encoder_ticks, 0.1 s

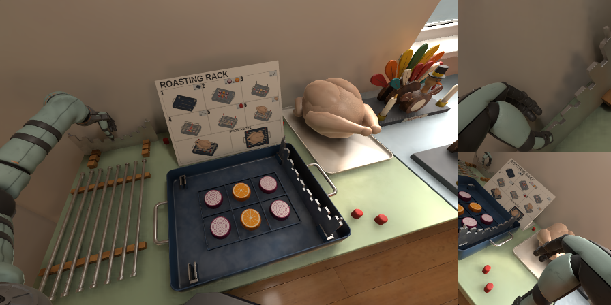R joints 17 80 22 108 137 -96 16, 441 -366 252, -5 19 -98, 77 64 9, 80, tips 12 -7 104, 17 85 105, 3 85 106. L joints 32 72 -6 69 77 -73 43, 557 619 90, 0 -1 -100, -87 -49 1, 26, tips 13 -20 105, 18 -59 105, 4 -59 105. Torso joints 178. Base. Head 16 37. Camera 186 24 531, 63 22 -75, 27 -96 -6
2238,2957,2301,3280,3611,960,2235,80,12,-7,104,17,85,105,3,85,106,2413,2868,1985,2831,2923,1216,2541,26,13,-20,105,18,-59,105,4,-59,105,178,0,0,2048,2228,2467

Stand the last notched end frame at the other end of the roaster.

2238,2957,2302,3280,3611,959,2235,80,12,-7,105,17,85,105,3,85,106,2404,2858,1982,2830,2902,1238,2537,26,13,-20,104,18,-59,105,4,-59,105,178,0,0,2048,2227,2467
